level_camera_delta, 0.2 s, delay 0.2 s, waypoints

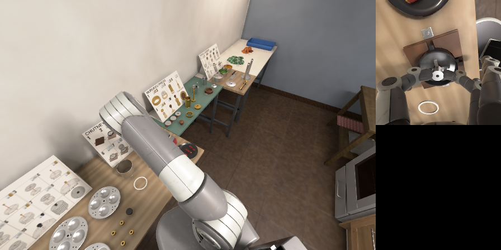R -118 925 480, 1 100 -1, 58 -1 -81, 18, tips 0 -23 157, 30 102 174, 0 18 160, -30 98 175. Base. Camera 976, 0 74 67, 100 0 0

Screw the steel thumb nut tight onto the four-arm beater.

R497500500501590500485t500508496i500500499m500485493r500499500 B500500500
